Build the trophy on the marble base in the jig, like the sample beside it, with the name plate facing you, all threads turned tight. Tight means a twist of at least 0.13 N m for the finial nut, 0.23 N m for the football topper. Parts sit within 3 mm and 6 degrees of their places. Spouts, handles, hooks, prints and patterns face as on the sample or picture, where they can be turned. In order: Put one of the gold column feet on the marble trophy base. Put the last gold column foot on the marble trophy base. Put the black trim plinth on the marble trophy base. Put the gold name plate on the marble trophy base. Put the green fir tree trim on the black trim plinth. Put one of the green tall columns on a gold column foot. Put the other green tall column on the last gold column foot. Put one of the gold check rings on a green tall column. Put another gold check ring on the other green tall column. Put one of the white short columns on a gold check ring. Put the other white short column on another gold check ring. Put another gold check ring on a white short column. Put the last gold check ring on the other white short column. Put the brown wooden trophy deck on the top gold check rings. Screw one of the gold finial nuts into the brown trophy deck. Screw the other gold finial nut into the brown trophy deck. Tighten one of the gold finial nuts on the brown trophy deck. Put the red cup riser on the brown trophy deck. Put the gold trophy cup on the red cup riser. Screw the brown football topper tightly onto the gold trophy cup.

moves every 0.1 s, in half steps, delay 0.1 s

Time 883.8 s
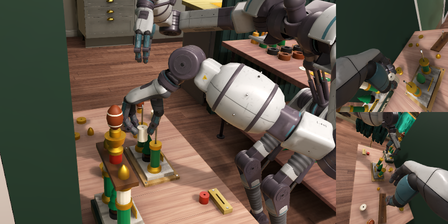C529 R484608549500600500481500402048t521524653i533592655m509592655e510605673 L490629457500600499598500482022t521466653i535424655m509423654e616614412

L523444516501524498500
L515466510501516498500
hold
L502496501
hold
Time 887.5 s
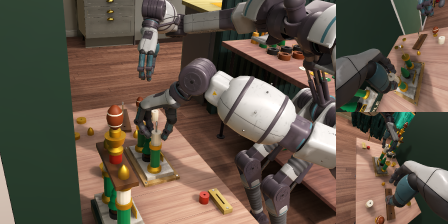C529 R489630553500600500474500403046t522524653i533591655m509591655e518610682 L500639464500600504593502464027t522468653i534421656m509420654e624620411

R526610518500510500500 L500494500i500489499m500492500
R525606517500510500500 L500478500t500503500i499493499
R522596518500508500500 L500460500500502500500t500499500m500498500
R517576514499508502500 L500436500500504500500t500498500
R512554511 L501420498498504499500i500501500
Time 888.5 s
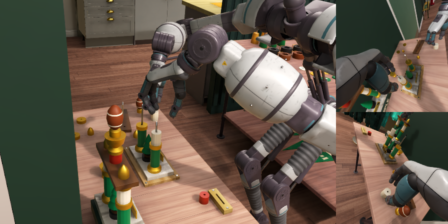C529 R496662559500600500465500406046t522524653i533591655m509591655e531618694 L506616459500600502591501459039t522472653i533413655m509412654e623610408

L572480428500506500500
L574484430498506499500
L574484430498506499500
L574482430498508499500
L572484428
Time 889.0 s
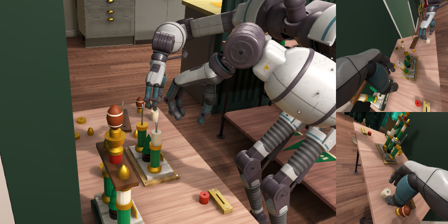C529 R496662559500600500465500406046t522524653i533591655m509591655e531617694 L524611441499600501589501454039t522472653i533413654m509412654e644604403

L566484434500506497500
L560486442500506497500e565468494
R500502500 L547488454
L533494467498502499500
L516498484
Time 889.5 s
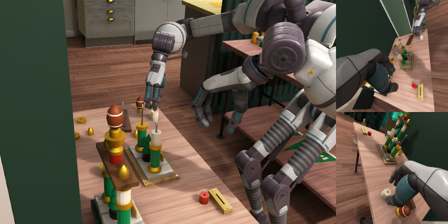C529 R497662559500600500465500406046t522524653i533591655m509591655e531617694 L539607426500600500586500450039t522472653i533413654m509412654e662597401

L505500493
hold
hold
hold
R502514501
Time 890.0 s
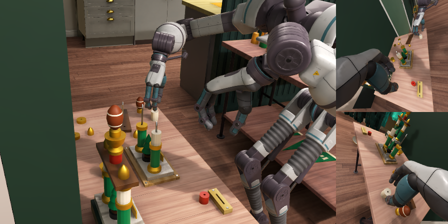C529 R496662559500600500465500406046t522524653i533591655m509591655e531618694 L541607425500600500586500449039t522472653i533413654m509412654e665596401

R502530501
R500542503
R500540503
R502532501
R500524500
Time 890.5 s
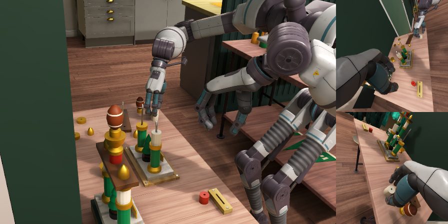C529 R497670559500600500465500406046t522524653i533591655m509591655e532620694 L541607425500600500586500449039t522472653i533413654m509412654e664596401

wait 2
R500500500
hold
Rt500502500i500498500m500498500
Rt500505500i500495500m500494500
Ri500495500
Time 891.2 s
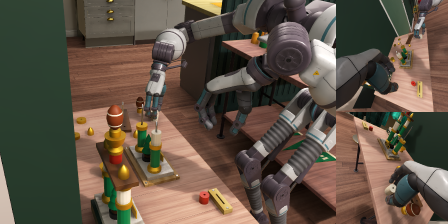C529 R497672559500600500465500406044t522525653i533590655m509590655e533621694 L541607425500600500586500449039t522472653i533413654m509412654e664596401

Rt500505500i500495500m500494500
Rt500504500i500495500m500494500
Rt500504500i500495500m500494500
Rt500505500i500495500m500494500
Rt500505500i500495500m500494500
